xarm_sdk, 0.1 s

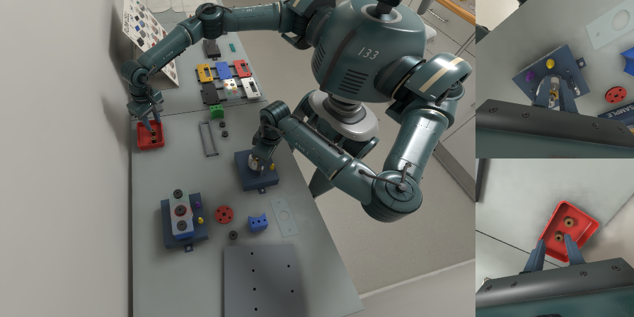R 613 -317 64, 1 0 -100, 92 40 0, 36. L 385 40 79, 0 0 -100, 90 44 0, 16. Base. Camera 713 322 711, -35 -44 -83, -82 56 4
right.set_servo_cartesian([613.1, -317.0, 63.6, 179.7, 0.4, 113.6])
right.set_gripper_position(280)
left.set_servo_cartesian([385.2, 39.9, 79.0, -179.9, -0.1, 116.1])
left.set_gripper_position(127)
base.move(0.0, 0.0, 0.0)

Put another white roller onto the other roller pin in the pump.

right.set_servo_cartesian([574.2, -311.3, 75.6, 180.1, 0.0, 106.6])
left.set_servo_cartesian([385.1, 40.1, 76.4, -180.0, -0.1, 116.1])
left.set_gripper_position(2)
base.move(-0.2, -0.1, 0.0)
